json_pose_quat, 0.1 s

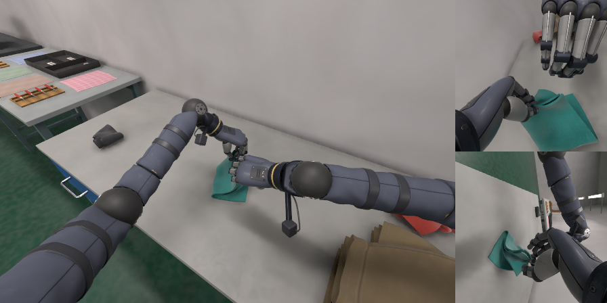R 508 -58 945, 63 -2 -78, 16 98 11, 35, tips 15 22 124, 21 72 125, 4 72 125, -13 73 122, -28 74 109. L 618 -32 915, 0 -11 -99, -3 99 -11, 0, tips 15 -36 125, 19 -52 126, 5 -50 127, -13 -47 122, -28 -49 109. Base. Head 0 42. Camera 134 0 1388, 74 0 -67, 0 -100 0
{"right": {"position": [0.508, -0.058, 0.945], "rotation": [0.333, 0.095, 0.938, 0.026], "gripper": 0.035, "thumb": [0.015, 0.022, 0.124], "index": [0.021, 0.072, 0.125], "middle": [0.004, 0.072, 0.125], "ring": [-0.013, 0.073, 0.122], "little": [-0.028, 0.074, 0.109]}, "left": {"position": [0.618, -0.032, 0.915], "rotation": [0.001, -0.017, 0.998, -0.053], "gripper": 0.000, "thumb": [0.015, -0.036, 0.125], "index": [0.019, -0.052, 0.126], "middle": [0.005, -0.050, 0.127], "ring": [-0.013, -0.047, 0.122], "little": [-0.028, -0.049, 0.109]}, "base": [0.000, 0.000, 0.000], "head": [-0.001, 0.731]}

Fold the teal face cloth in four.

{"right": {"position": [0.518, -0.036, 0.933], "rotation": [0.360, 0.044, 0.932, 0.016], "little": [-0.028, 0.075, 0.109]}, "left": {"thumb": [0.017, -0.058, 0.118], "index": [0.019, -0.038, 0.121], "middle": [0.005, -0.041, 0.123]}}
